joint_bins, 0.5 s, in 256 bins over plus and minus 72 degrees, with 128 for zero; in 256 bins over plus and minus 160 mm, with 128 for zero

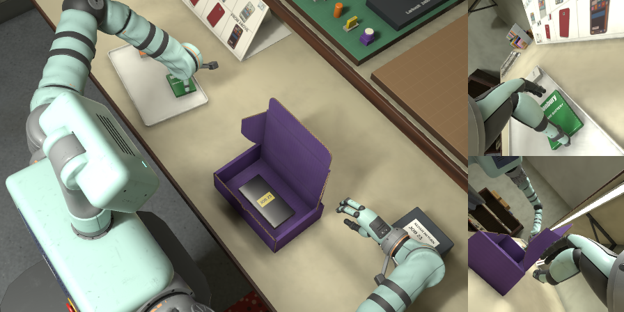R joints 41 31 -12 62 153 -109 -50, 504 -154 125, -7 71 -70, -7 69 72, 22, tips 13 22 104, 18 57 106, 4 56 106. L joints 87 72 -121 96 82 -77 158, 464 466 28, 0 0 -100, -21 -98 0, 81, tips 13 10 103, 18 -89 104, 3 -90 105. Torso joints 295. Base. Camera -35 -471 1312, 31 42 -85, 81 -59 0

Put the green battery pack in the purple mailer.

128 128 128 128 128 128 128 71 128 128 128 128 128 128 128 128 128 125 125 128 127 126 129 131 254 128 128 128 128 128 128 128 128 128 128 128 128 128
